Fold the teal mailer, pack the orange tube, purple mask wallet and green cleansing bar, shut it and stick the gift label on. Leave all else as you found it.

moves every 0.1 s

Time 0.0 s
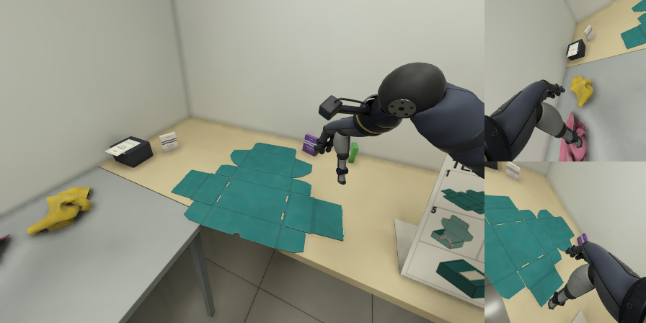C535 R551570346500600500489500599096t515488623i521606624m504606625r487607622l472604602e619559291 L359567317500600500511500401096t515512623i521394624m504394625r487393622l472396602e360564228 E493535

hold
E509509
E528530
E547551
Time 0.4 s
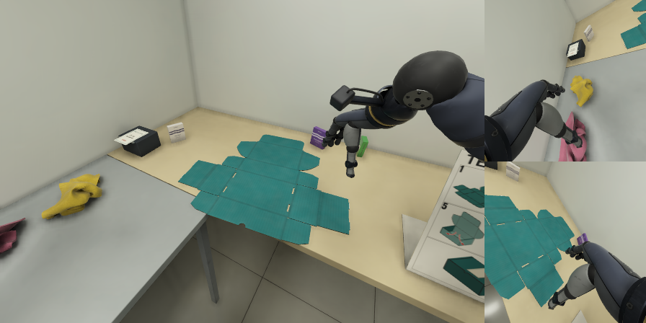C539 R558569343500600500495500600096t515488623i521606624m504606625r487607622l472604602e622557284 L365565326500600500505500400096t515512623i521394624m504394625r487393622l472396602e360562237 E497539

E552557
E538542
hold
hold
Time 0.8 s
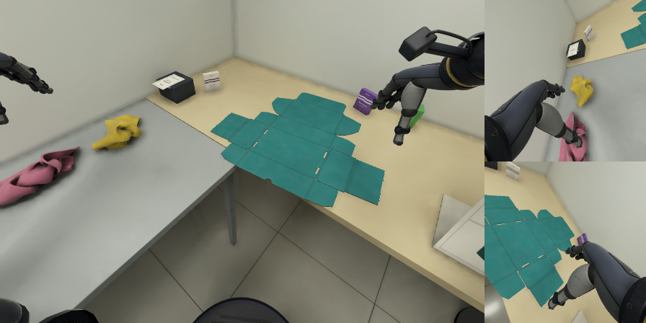C549 R576565334500600500511500599096t515488623i521606624m504606625r487607622l472604602e630554265 L382562347500600500489500401096t515512623i521394624m504394625r487393622l472396602e363559260 E506549

hold
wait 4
Li499500500m500507500r500502500
Li497500500m500533494r500520501l501508504
Li495500500m501556473r501552487l503537506
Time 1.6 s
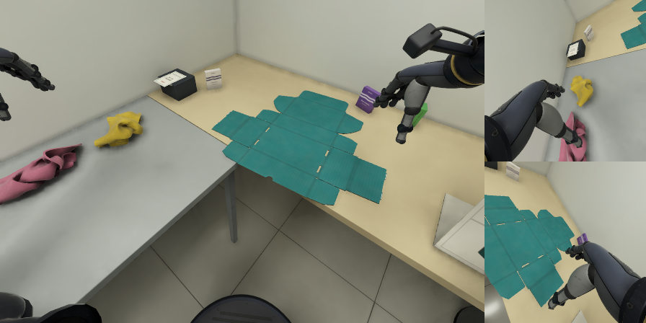C549 R576565334500600500511500599096t515488623i521606624m504606625r487607622l472604602e630553265 L382561348500600500489500401096t515512623i520394624m504405625r487398622l472397603e364559261 E506549

Li495500500m502552456r502563458l507561486
Lm502529460r502543447l506555457
Lm501509477r502516459l505528452
Lm501503492r501502485l501504471
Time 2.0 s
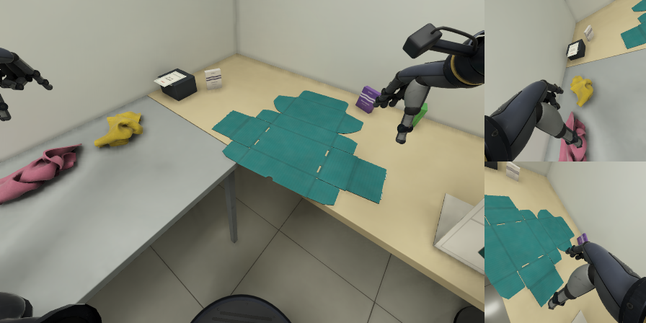C549 R576565334500600500511500599096t515488623i521606624m504606625r487607622l472604602e630553265 L382561348500600500489500401072t515512623i515395624m506456580r490460572l479462570e364559261 E506549

Lm500500494r500500498l500499491
Lr500500498l500499497
Rm500499500 Lr500500498
Ri498500500m500485500r500492501l500499501 Lr500500498l500500499
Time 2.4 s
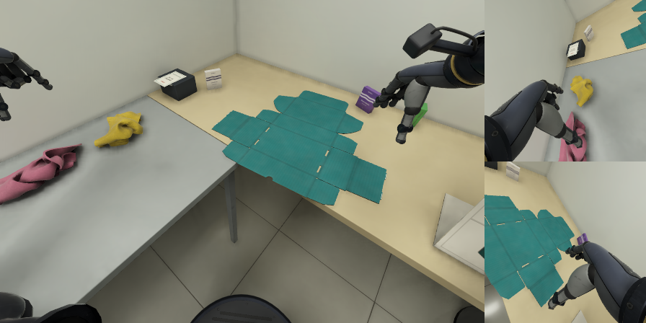C549 R576565334500600500511500599096t515488623i521606624m504606625r487607622l472604602e630553265 L382561348500600500489500401072t515512623i515395624m506456574r490460568l479461560e364559261 E506549

Ri496500500m500453485r500462496l502480507 Lr500500498
Ri495500500m501444465r502437471l505448498
Rm502457453r502445450l507437471
Ri498500500m502481463r502472451l505457452
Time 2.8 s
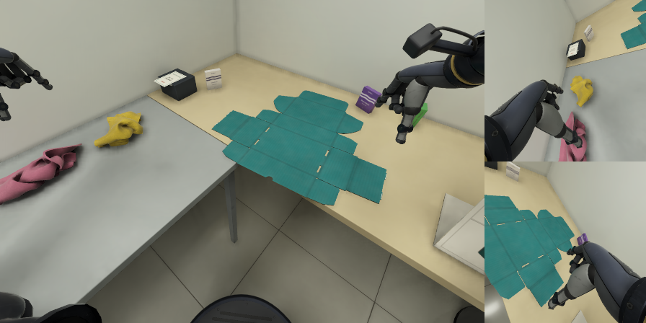C549 R576565334500600500511500599074t515488623i516605624m505549593r489545596l476553601e630553265 L382561348500600500489500401072t515512623i515395624m506456574r490460566l479461560e364559261 E506549

Rr501495472l502486460
Rl500500481
Rr500501497
Rr500500498l501500498
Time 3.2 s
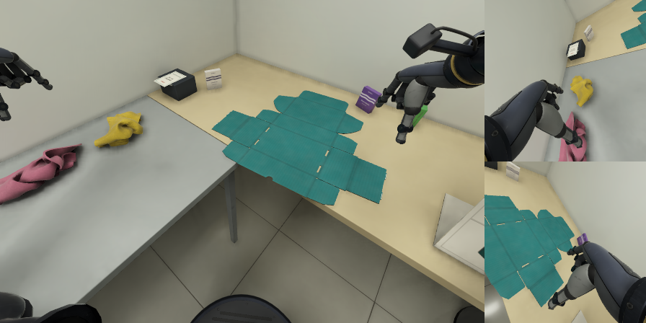C549 R576565334500600500511500599072t515488623i516605624m506543575r490540567l479539560e630553265 L382561348500600500489500401072t515512623i515395624m506456574r490460566l479461560e364559261 E506549

hold
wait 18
L504502500500505500500
L510504501500511500500
L521508503500518500500
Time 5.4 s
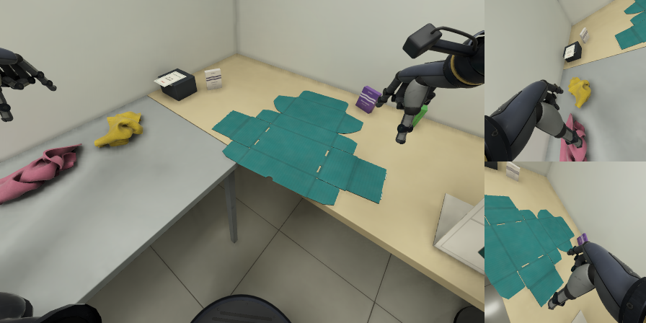C549 R576565334500600500511500599072t515488623i516605624m506543575r490540566l479539560e630553265 L384562348500600500484500401072t515512623i515395624m506456574r490460566l479461560e364560262 E506549

L533513504500524499500
L545518505499525499500
L553520505499524499500
L558521504500522500500
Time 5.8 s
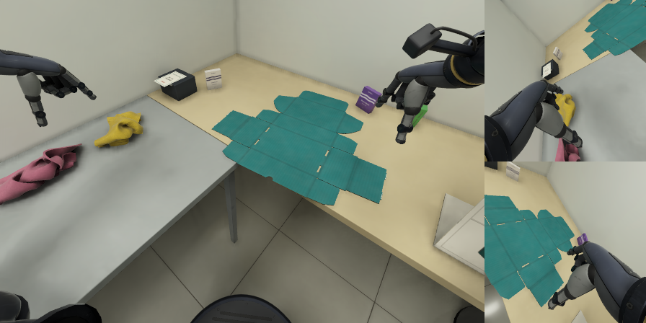C549 R576565334500600500511500599072t515488623i516605624m506543575r490540566l479539560e630553265 L402569350501600499448500415072t515512623i515395624m506456574r490460566l479461560e368568271 E506549

L559522504500519499500
L558522504500517499500
L557521504500516499500
L557521503500515499500
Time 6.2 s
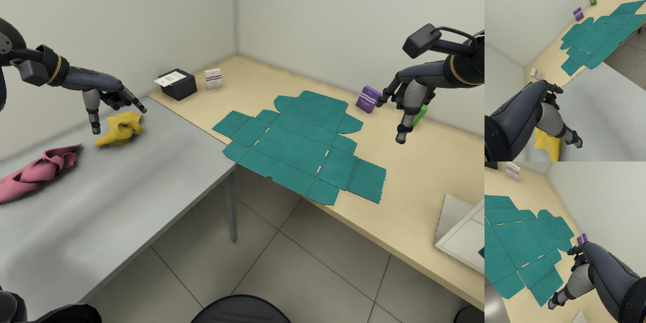C549 R576565334500600500511500599072t515488623i516605624m506543575r490540566l479539560e630553265 L428579351501600499427500432072t515512623i515395624m506456574r490460566l479461560e376577282 E506549

L558521503500514499500
L557520503500513499500
L554519503500513499500
L543515502500510499500
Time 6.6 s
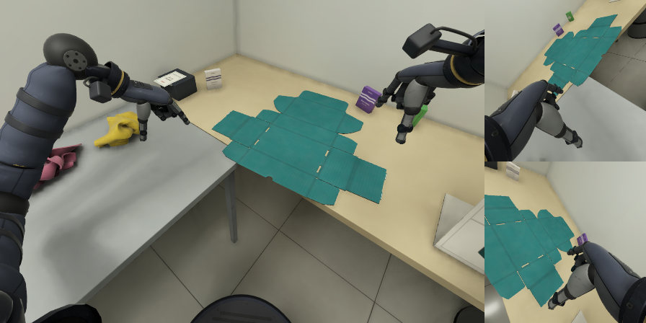C549 R576565334500600500511500599072t515488623i516605624m506543575r490540566l479539560e630553265 L449586352501600498416500446072t515512623i515395624m506456574r490460566l479461560e388584294 E506549

L530511502500507499500
L515505501
hold
hold
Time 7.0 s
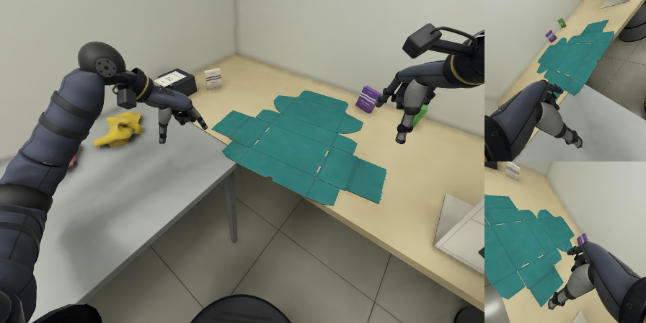C549 R576565334500600500511500599072t515488623i516605624m506543575r490540566l479539560e630553265 L461590353502600498411501454072t515512623i515395624m506456574r490460566l479461560e393587297 E506549

hold
hold
R500498500 L500498500
R500493500e500493500 L500493500e500493500
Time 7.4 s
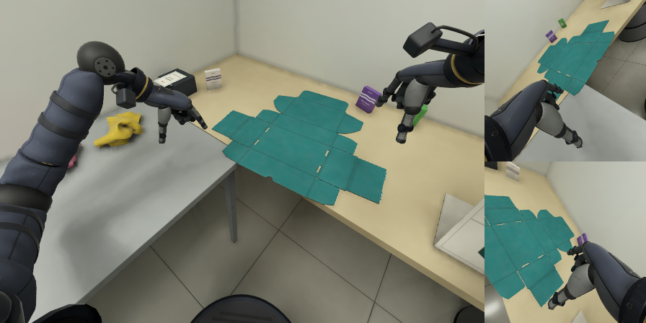C549 R576565334500600500511500599072t515488623i516605624m506543575r490540566l479539560e630554265 L460590353502600498412501453072t515512623i515395624m506456574r490460566l479461560e393587297 E506549

R500485500e500485499 L500485500e500485499
R500478499e500478499 L500479499e500479499
R500474499e500476501 L500474499e500476501
R500473500e499477502 L500473500e500476502
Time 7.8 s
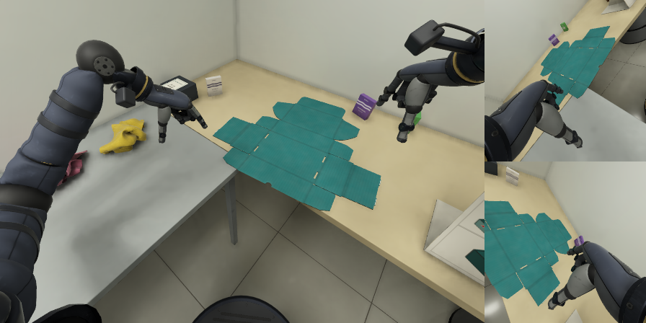C549 R576564334500600500511500599072t515488623i516605624m506543575r490540566l479539560e630554265 L460589353502600498412501453072t515512623i515395624m506456574r490460566l479461560e393587297 E506549

R500476500e499478502 L500475500e500478502
R500480500e500481500 L500481500e500481500
R500482500e500481499 L500482500e500482499
R500481500e500480500 L500481500e500481499
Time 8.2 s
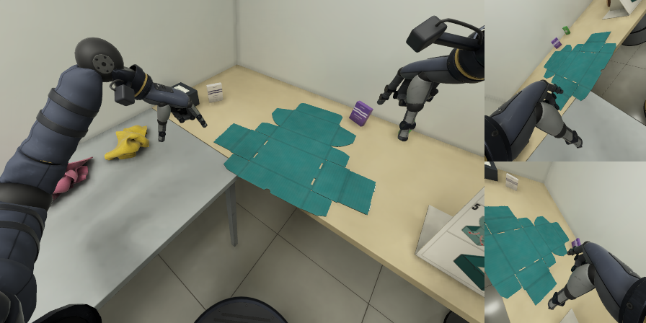C549 R576563334500600500511500599072t515488623i516605624m506543575r490540566l479539560e629553265 L460589353502600498412501453072t515512623i515395624m506456574r490460566l479461560e393586298 E506549

R500479500e500479500 L500479500e500480500
R500480500e500480500 L500480500e500480499
R500483500e501480499 L500482500e499480498
R500487500e501483497 L500487499e498484497
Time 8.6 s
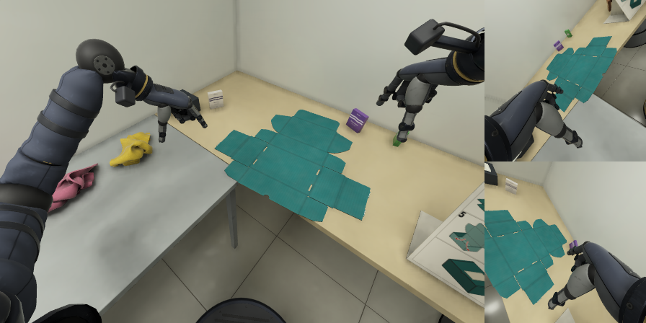C549 R576564334500600500511500599072t515488623i516605624m506543575r490540566l479539560e629554265 L460590353502600498412501453072t515512623i515395624m506456574r490460566l479461560e393587297 E506549

Le499492498
L500499500
hold
hold
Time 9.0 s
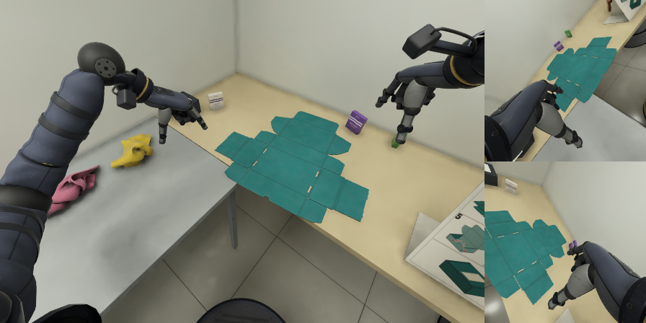C549 R576565334500600500511500599072t515488623i516605624m506543575r490540566l479539560e630553265 L460591353502600498412501453072t515512623i515395624m506456574r490460566l479461560e393587297 E506549

hold
hold
B503500495
B512500482
R501500501 B524499463
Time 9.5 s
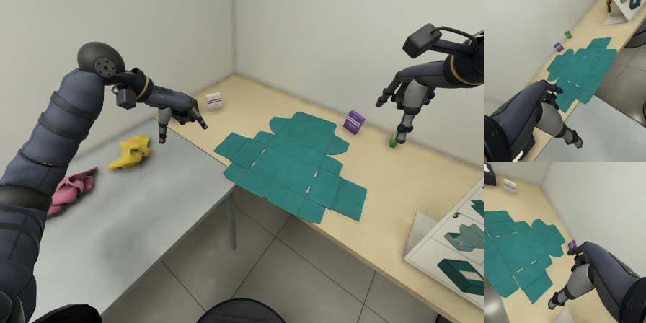C549 R576564334500600500511500599072t515488623i516605624m506543575r490540566l479539560e630553266 L461590353502600499412501453072t515512623i515395624m506456574r490460566l479461560e393587298 E506549

R503502503 B533498448
L504502505 B538498440
R503501501 B539498442
B534498448
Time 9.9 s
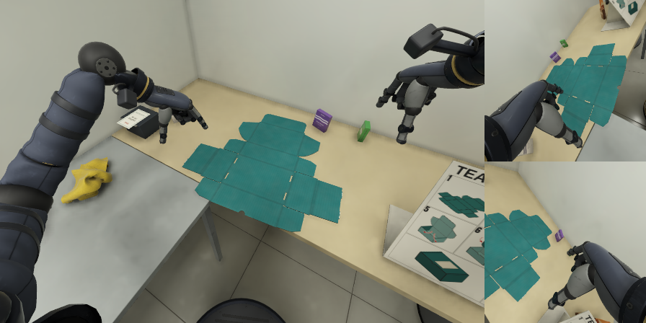C549 R576565334500600500511500599072t515488623i516605624m506543575r490540566l479539560e631553263 L461591353502600498412501453072t515512623i515395624m506456574r490460566l479461560e395587301 E506549

B525499462
R498498497 B512500481
hold
R496498497 L496498496
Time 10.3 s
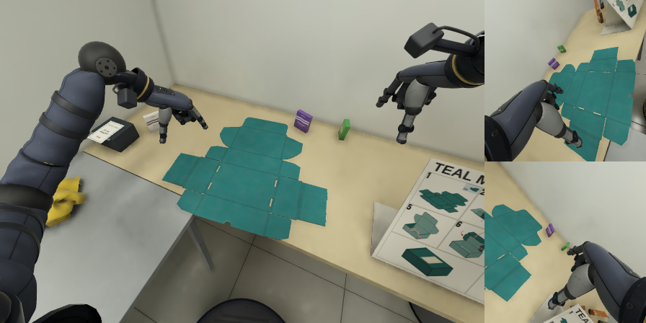C549 R576565334500600500511500599072t515488623i516605624m506543575r490540566l479539560e629553264 L461591353502600498412501453072t515512623i515395624m506456574r490460566l479461560e393586297 E506549

hold
hold
hold
hold
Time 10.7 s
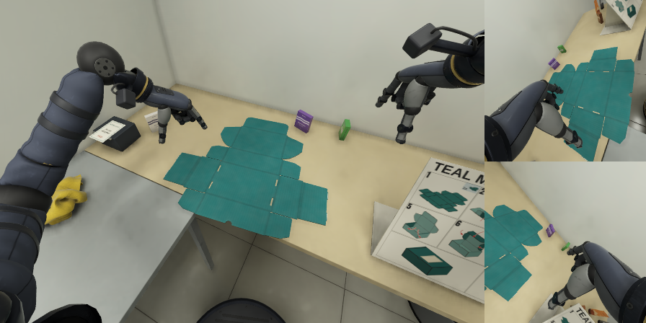C549 R576565334500600500511500599072t515488623i516605624m506543575r490540566l479539560e630553264 L460590353502600498412501453072t515512623i515395624m506456574r490460566l479461560e393587297 E506549

R500499499
hold
hold
hold
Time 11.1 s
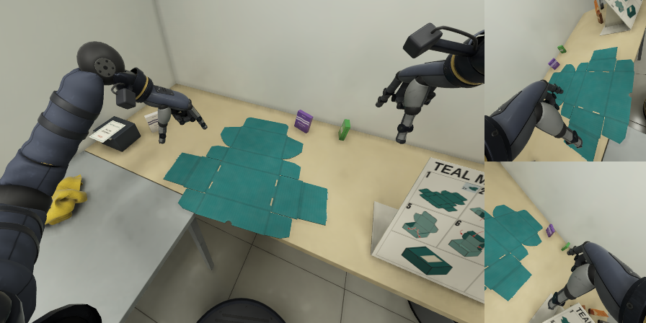C549 R576565334500600500511500599072t515488623i516605624m506543575r490540566l479539560e630553265 L460590353502600498412501453072t515512623i515395624m506456574r490460566l479461560e393587297 E506549

hold
hold
hold
hold
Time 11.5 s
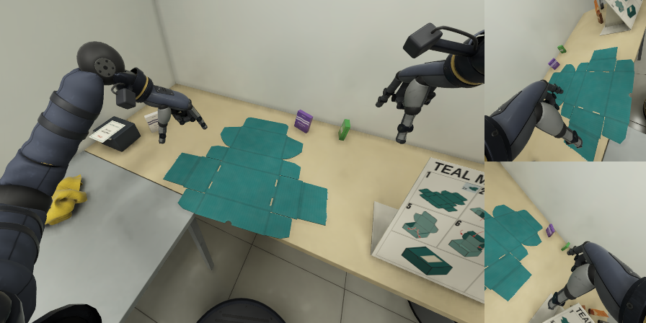C549 R576565334500600500511500599072t515488623i516605624m506543575r490540566l479539560e630553265 L460590353502600498412501453072t515512623i515395624m506456574r490460566l479461560e393587297 E506549

hold
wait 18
R499501500t500501500i500499500 L500500500500501500500
R494506499t500509501i499491501 L501502501500505500500
R487512499t500511501i500489501 L503505501499510500500
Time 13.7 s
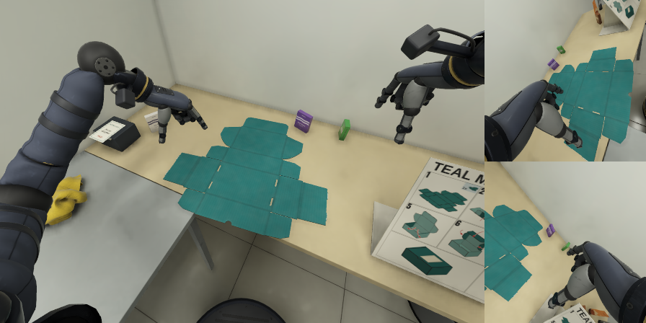C549 R576565334500600500511500599070t515489623i516604624m506543575r490540566l479539560e630554265 L460590353502600498411501455072t515512623i515395624m506456574r490460566l479461560e393587297 E506549

R479521499501499500500t500514500i500485497 L506512503499517500500
R472528498502499501500t500512494i500486490 L510520506499522500500
R466533498502499501500t500513487i501485483 L517534509499524500500
R464534498502500501500t501512484i501489486 L521545511499523500500
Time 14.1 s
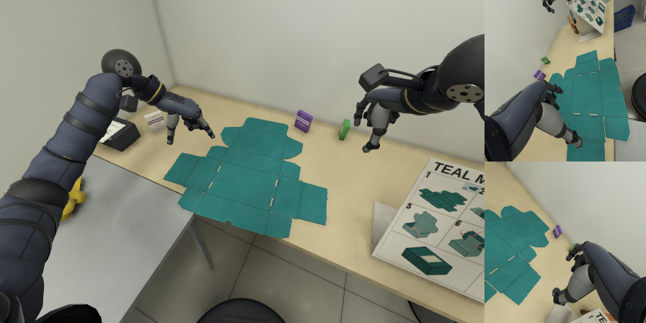C549 R564577333499600502510498599040t515508619i516582615m506543575r490540566l479539560e627558270 L465599356501600496401501485072t515512623i515395624m506456574r490460566l479461560e400589301 E506549

R462534498502500501500t501511487i501490492 L523552512499521500500
R462533498502500500500i500497498 L523553512499518500500
R462533497502501500500i501496500 L522553512499515500500
R461533497502501500500t500504500i500499500e476517525 L521553511500513500500
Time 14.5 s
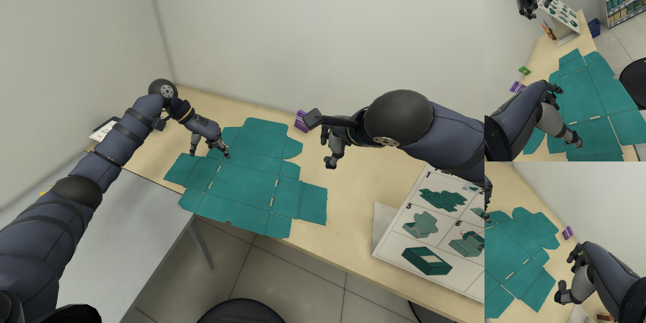C549 R549590333499600505510496599025t516518606i516574608m506543575r490540566l479539560e619566280 L474619360500600494400501510072t515512623i515395624m506456574r490460566l479461560e413595305 E506549

R461532496502501500500t500505499i501494498m500500498r500500499l500500499e473517525 L519552510500512501500
R461531496502502500500t500502500i500499500m500501500r500500499l500501500e469519525 L516548509500510501500
R460532496501502500500t500503499i501495499m500500499l500500499 L511537505501507500500
R460531495501503500500t501511497i502489496m500500497r500500497l500500498 L506527502501503500500
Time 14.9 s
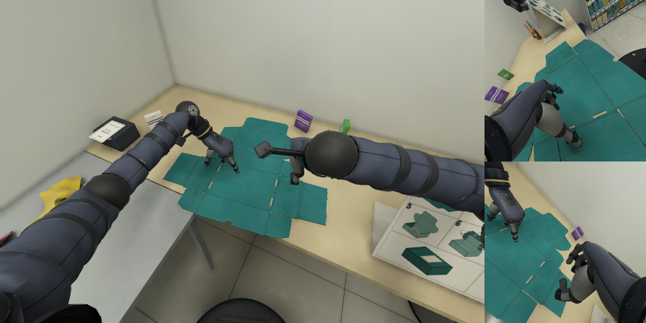C549 R530606331499600507513493599020t516522606i517570607m506544574r490540566l479539559e606574290 L482642364498600493404500527072t515512623i515395624m506456574r490460566l479461560e424597308 E506549

R460531493502503500500t500501500i500499500m500500501r500500501l500500501 L502522500
R461531493502503500500t500498501i499505502m500500501r500500501 L500518498
R461531492501504500500t500494502e459521513 L500511499
R461531491501504500500i499504501e458519511 L499505499500501500500
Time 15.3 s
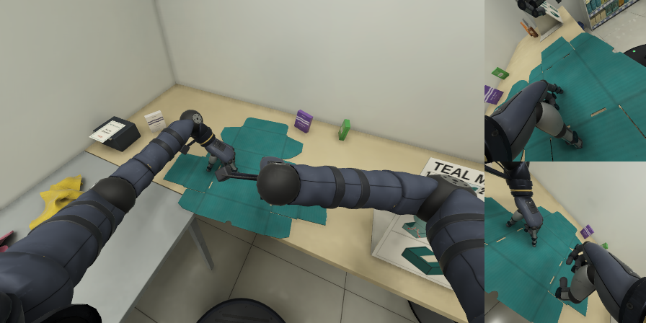C549 R513619329500600510518491598018t517524606i517570608m506543574r490540566l478539560e589585298 L483649364498600494404500528073t515513623i515395624m506456574r490460566l479461560e427599308 E506549

R462532491501504499500
R462533491501505499500
R463533490501505499500 Lt500498501
R463532489501504500500
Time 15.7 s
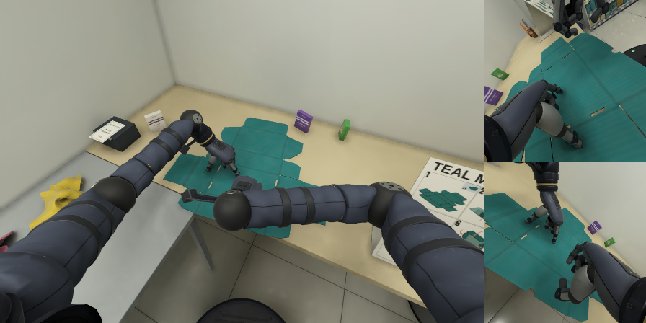C549 R498632325502599511524489596019t517523606i517571608m506543574r490540566l478539560e570594299 L483649364498600494404500529073t516514623i515395624m506456574r490460566l479461560e427599308 E506549

R465531489501504500500e460517495 Li501500500
R468529489500504500500 Lt499498501
R476522491500503500500e472517488
R484515494500502500500e482518486 Lt499497501
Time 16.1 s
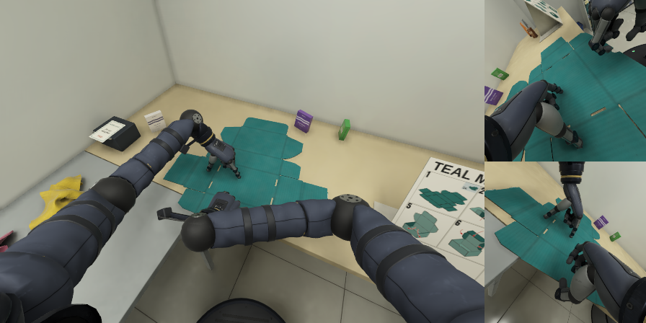C549 R483645320503599511530488595020t517523606i517571608m506543574r490540566l478539560e555602296 L483649364498600494404500529073t515513623i515394623m506456574r490460566l479461560e427599308 E506549

R493508497e491511491 Li501500500
hold
R500500501500500500500 Li501501500
Li501502501
Li501504501
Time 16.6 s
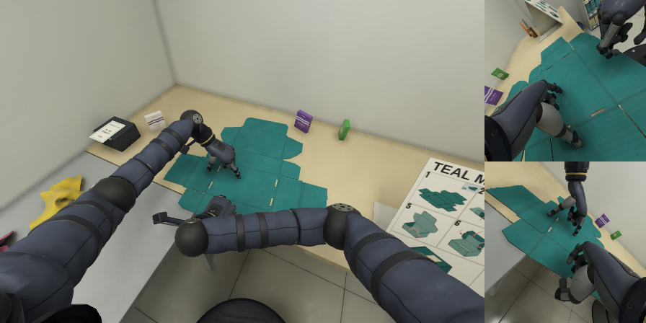C549 R481647319504599512531488594020t517523606i517571608m506543574r490540566l478539560e552605294 L483649364498600494404500528073t515513623i515394623m506456574r490460566l479461560e427599308 E506549

Lt499496501i501505502
Li501506502
Li501507502
R500500501 Li501508502
Li502509503
Lt499495502i502510503
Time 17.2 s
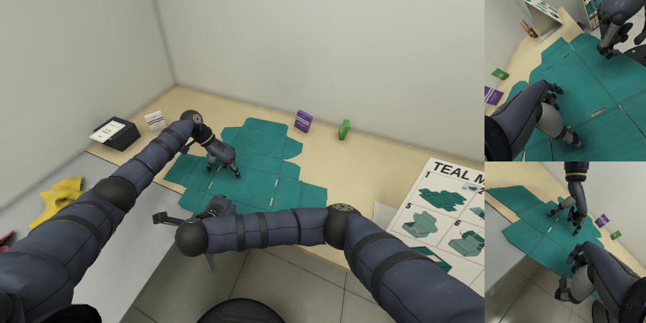C549 R481647319504599512531488594020t517523606i517571608m506543574r490540566l478539560e552605294 L483649364499600494404500528073t515514622i515396624m506456574r490460566l479461560e427599308 E506549

Li502511503
Lt499494502i501512503
hold
L498506500
Lt498493502
hold
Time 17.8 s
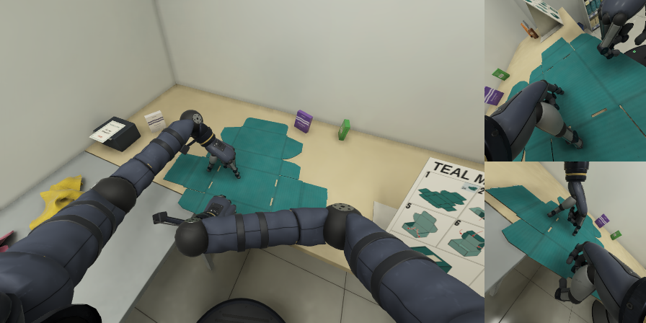C549 R481647319504599512531488594020t517523606i517571608m506543574r490540566l478539560e552605294 L483649364499600494404501528072t516514623i516398625m506456574r490460566l479461560e427599308 E506549

R500500502
R500500504 L498505499t498492502
R499501506 L498504500
R499501507 L497504503
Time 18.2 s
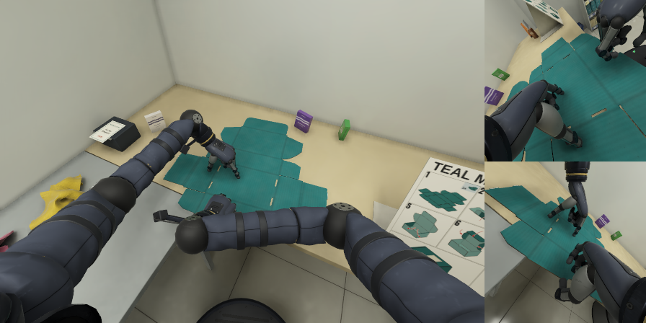C549 R481647320504599512531488594020t517523606i517571608m506543574r490540566l478539560e552604294 L483649364499600493404501528069t515512623i516399625m506456574r490460566l479461560e427599308 E506549

R499500506 L497504506
L498504507i500510502
L498505507
L498505505t497497501i498508502
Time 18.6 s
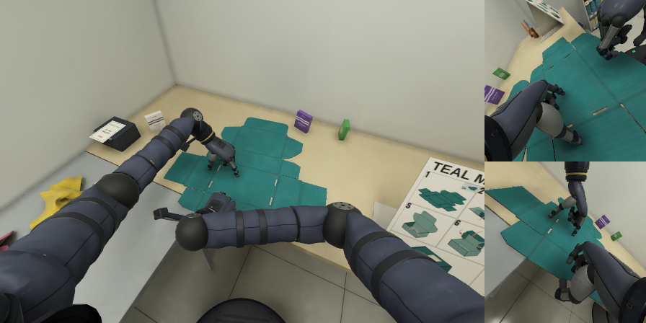C549 R481647322504599512531488594020t517523606i517571608m506543574r490540566l478539560e552604294 L483648367499600493404501529066t516509624i517401626m506456574r490460566l479461560e429597310 E506549

Li498508501
Lt496498500i497508501
Lt496499500i497506501
Lt497500500i498506501
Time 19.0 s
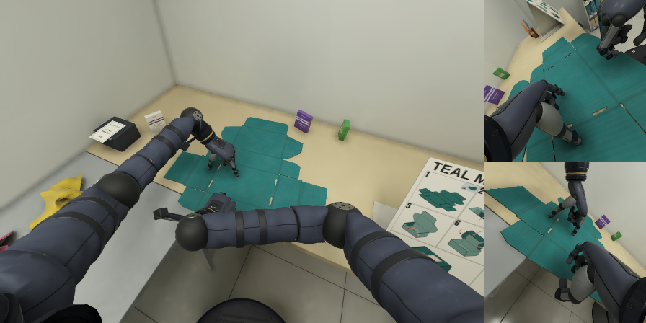C549 R481647322504599512531488594020t517523606i517571608m506543574r490540566l478539560e552604294 L483648367499600493404501529066t515509624i516402626m506456574r490460566l479461560e429597310 E506549

Lt497500500
R500501502 Lt497501499i498505500
Li498504500
R500501502 L498505502500499501500t497501499
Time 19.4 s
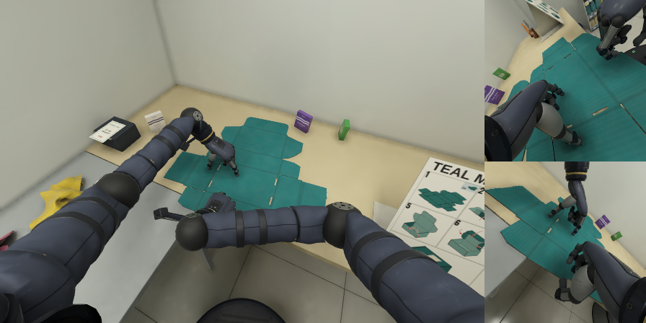C549 R481647322504599512531488594020t517523606i517571608m506543574r490540566l478539560e552604294 L482648367499600493404501529067t515510623i515401625m506456574r490460566l479461560e429597310 E506549

Lt497501499
Lt498501499
Lt498502499i499505501
Lt499501499i499506501
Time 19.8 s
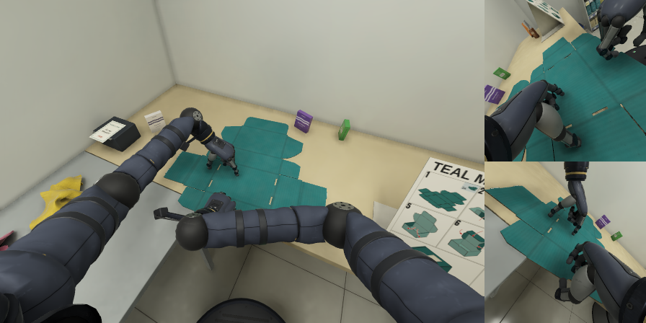C549 R481647322504599512531488594020t517523606i517571608m506543574r490540566l478539560e552604294 L482649367499600493404501529067t514511622i515401625m506456574r490460566l479461560e429597310 E506549

Lt500499500
L499505501t500498501i499507502
Lt501496502
Lt501495501
Lt501496501
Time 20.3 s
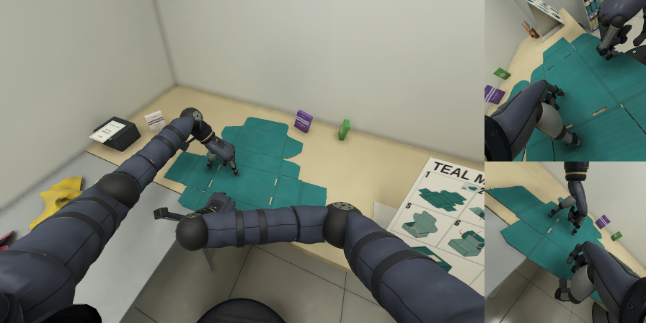C549 R481647322504599512531488594020t517523606i517571608m506543574r490540566l478539560e552604294 L482648367499600493404501529066t514510623i515402626m506456574r490460566l479461560e429597310 E506549

Lt501497500
Li499505500
Li499504500
Lt501498500i499503500
Lt502498501
Li499504501
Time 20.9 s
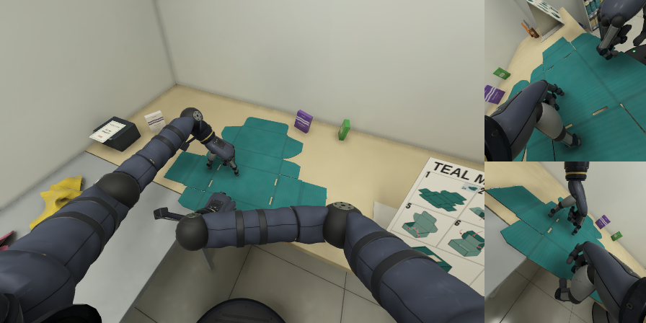C549 R481647322504599512531488594020t517523606i517571608m506543574r490540566l478539560e552604294 L482648367499600493404501529066t514510622i515401625m506456574r490460566l479461560e429597310 E506549

Li499505501
hold
Li499505501
Lt502499500
Li499506501
hold
Lt503498501
R500502501 L499507500
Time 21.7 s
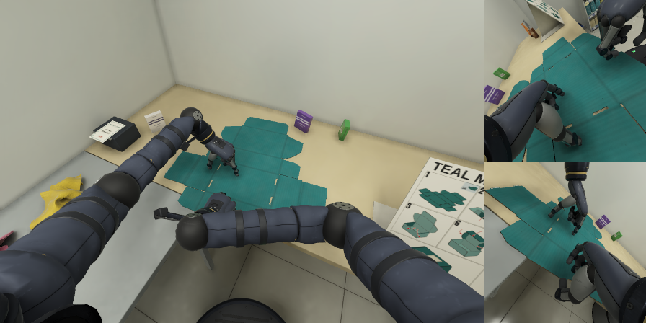C549 R481647322504599512531488594020t517523606i517571608m506543574r490540566l478539560e552604294 L483648367499600493404501529066t515510623i515402626m506456574r490460566l479461560e429597310 E506549

R500507502 L498512498
R500512502500501500500e499510492 L498517497t502498500
R500514502e498513490 Li500506501
R499513503e498511491
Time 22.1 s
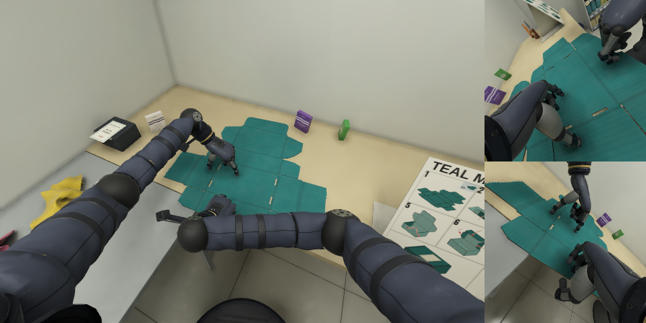C549 R481652323504599512532488594020t517523606i517571608m506543574r490540566l478539560e552607292 L483648367500600494404502529067t514511622i514403626m506456574r490460566l479461560e429598311 E506549

R500508503 Lt504497501
R501504504
R502502507
R503501512 L497518498
